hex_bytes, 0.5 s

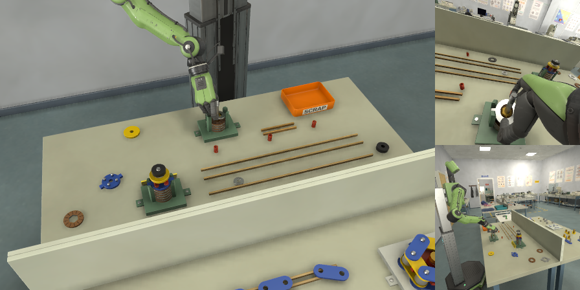R -9 869 983, 32 95 2, -1 2 -100, 31, tips 16 15 108, 16 77 108, 6 44 64, -10 42 57. Base. Camera 1749, -1 72 69, 100 1 0

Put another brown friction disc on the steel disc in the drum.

85B7F86EE80F7D77BB9F17F97DD8347F28258358007F886A8007EE85A800800800
